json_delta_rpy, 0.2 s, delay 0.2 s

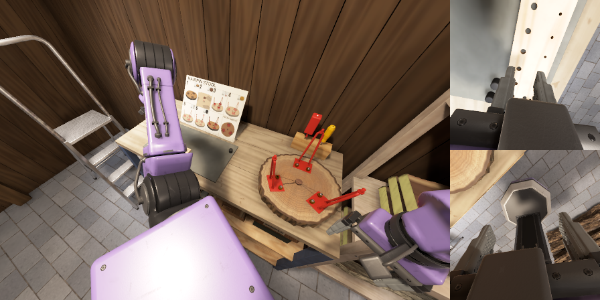R 356 -44 277, 0 0 -100, 0 -100 0, 94. L 142 734 114, 3 -3 -100, -84 -54 -1, 29. Base. Head 58 49. Camera 91 66 665, 35 56 -75, 85 -53 0

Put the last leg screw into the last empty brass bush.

{"left": {"position": {"x": -26.3, "y": 22.5, "z": -11.9}, "rotation": {"roll": -0.6, "pitch": -0.2, "yaw": 7.7}}}
